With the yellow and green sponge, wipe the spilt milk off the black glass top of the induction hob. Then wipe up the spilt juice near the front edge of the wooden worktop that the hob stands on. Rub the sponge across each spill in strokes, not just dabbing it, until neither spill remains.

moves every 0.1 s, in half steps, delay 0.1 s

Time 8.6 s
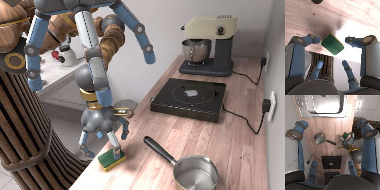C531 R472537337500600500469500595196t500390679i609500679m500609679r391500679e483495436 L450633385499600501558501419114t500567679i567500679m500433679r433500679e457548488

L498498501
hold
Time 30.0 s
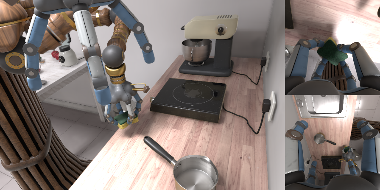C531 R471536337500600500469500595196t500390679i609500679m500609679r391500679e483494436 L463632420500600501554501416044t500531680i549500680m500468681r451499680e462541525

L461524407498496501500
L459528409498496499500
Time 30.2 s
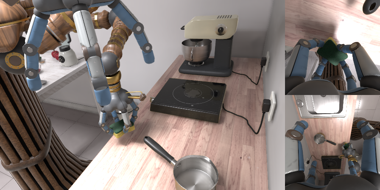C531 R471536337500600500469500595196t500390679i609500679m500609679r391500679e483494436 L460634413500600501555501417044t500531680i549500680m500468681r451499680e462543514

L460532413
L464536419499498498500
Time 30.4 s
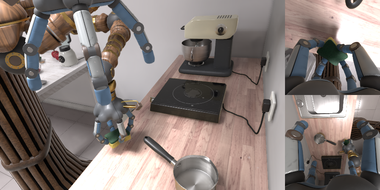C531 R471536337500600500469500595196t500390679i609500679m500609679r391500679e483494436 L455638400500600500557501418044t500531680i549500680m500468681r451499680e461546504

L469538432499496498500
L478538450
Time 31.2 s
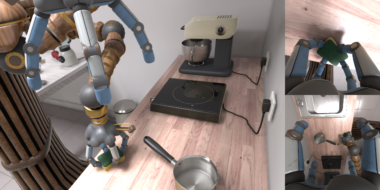C531 R471536337500600500469500595196t500390679i609500679m500609679r391500679e483494437 L449649385500600500558500419044t500531680i549500680m500468681r451499680e456554486

Lt500506498i487501499m500495498r513501499
Lt500514498i491501499m500488497r509501499
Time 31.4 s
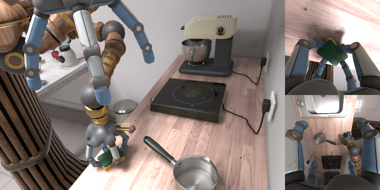C531 R471536337500600500469500595196t500390679i609500679m500609679r391500679e483494436 L449649385500600500558500419044t500532680i549499680m500467681r451499680e456554486

L496498501t500520498i497501499m500481497r503501499
L496496501t500523497i505501498m500477497r494501498
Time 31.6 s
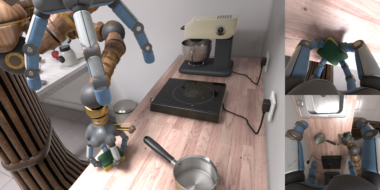C531 R471536337500600500469500595196t500390679i609500679m500609679r391500679e483494436 L449649385500600500558500419062t500542679i546500680m500460679r454499680e456554486

L498494501t500519499i512501498m500481500r487501498
L498488501t500514500i518500498m500484501r481501497
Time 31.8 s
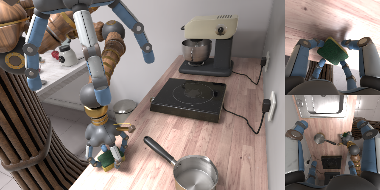C531 R471536337500600500469500595196t500390679i609500679m500609679r391500679e483494436 L449649385500600500559500419091t500557677i551500679m500446677r449500680e456554486

L499478502t500510502i523500499m500487502r477501498
L499462502i514500500r486500500
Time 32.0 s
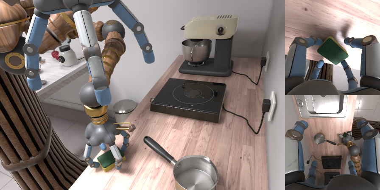C531 R471536337500600500469500595196t500390679i609500679m500609679r391500679e483494436 L449648385500600500558500419108t500565678i561500678m500437678r438500678e456553486

L499446502i505500501r495499501
L496428501r501499501
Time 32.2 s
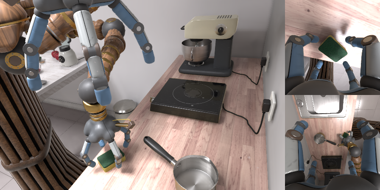C531 R471536337500600500469500595196t500390679i609500679m500609679r391500679e483494436 L449643385500600500558500419118t500569679i572500678m500431679r428501678e457551487

L496418501r502500501
L498412501
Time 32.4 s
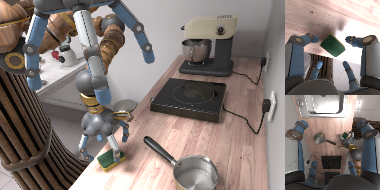C531 R471536337500600500469500595196t500390679i609500679m500609679r391500679e483494437 L449635385500600499559499419119t500569679i571500679m500431679r429500679e457547487

L498412501r501500500
L496424501
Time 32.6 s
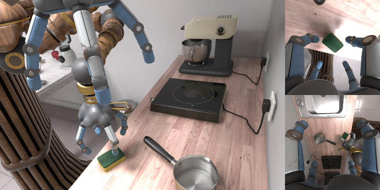C531 R471536337500600500469500595196t500390679i609500679m500609679r391500679e483494436 L449625385500600500559500419119t500570679i570500679m500430679r430500679e457542488

L496438501
L496454501e498486501
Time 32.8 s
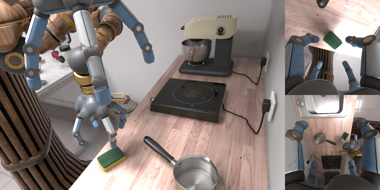C531 R471536337500600500469500595196t500390679i609500679m500609679r391500679e483494436 L449617385500600500559500419119t500570679i570500679m500430679r430500679e457537489

L498470501e499498496
L499486502e499500498
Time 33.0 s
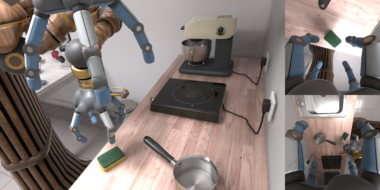C531 R471537337500600500469500595196t500390679i609500679m500609679r391500679e483494436 L449613385500600500558500419119t500570679i570500679m500430679r430500679e457535489

hold
hold
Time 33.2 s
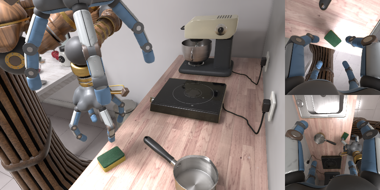C531 R471536337500600500469500595196t500390679i609500679m500609679r391500679e483494436 L449612385500600500558500419119t500570679i570500679m500430679r430500679e457534489

hold
hold
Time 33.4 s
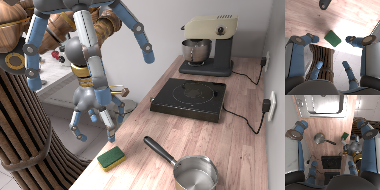C531 R471536337500600500469500595196t500390679i609500679m500609679r391500679e483494436 L449612385500600500558500419119t500570679i570500679m500430679r430500679e457534489

hold
hold
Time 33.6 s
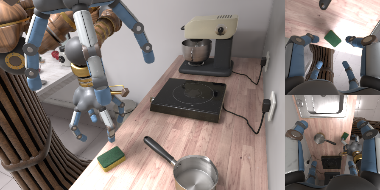C531 R471536337500600500469500595196t500390679i609500679m500609679r391500679e483494436 L449612385500600500558500419119t500570679i570500679m500430679r430500679e457534489

hold
hold
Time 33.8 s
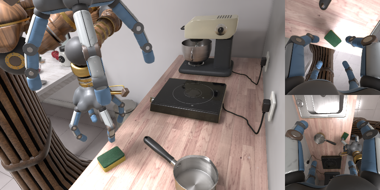C531 R471536337500600500469500595196t500390679i609500679m500609679r391500679e483494436 L449612385500600500558500419119t500570679i570500679m500430679r430500679e457534489

hold
L496498501
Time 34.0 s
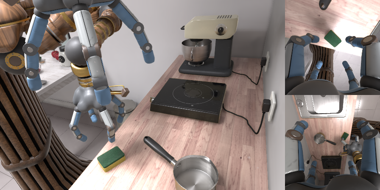C531 R471536337500600500469500595196t500390679i609500679m500609679r391500679e483494436 L449612385500600500558500419119t500570679i570500679m500430679r430500679e457534489

hold
hold
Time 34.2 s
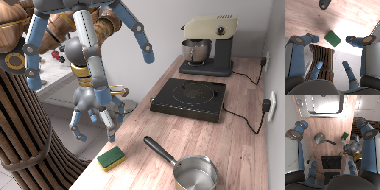C531 R471536337500600500469500595196t500390679i609500679m500609679r391500679e483494436 L449612385500600500559500419119t500570679i570500679m500430679r430500679e457534489

hold
hold
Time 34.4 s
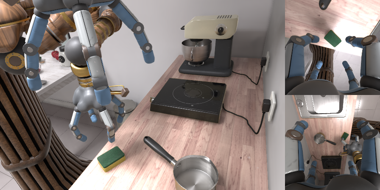C531 R471536337500600500469500595196t500390679i609500679m500609679r391500679e483494436 L449612385500600500559500419119t500570679i570500679m500430679r430500679e457534489

hold
hold
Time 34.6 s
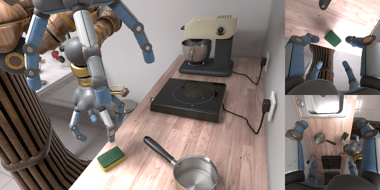C531 R471536337500600500469500595196t500390679i609500679m500609679r391500679e483494436 L449612385500600500558500419119t500570679i570500679m500430679r430500679e457534489

done
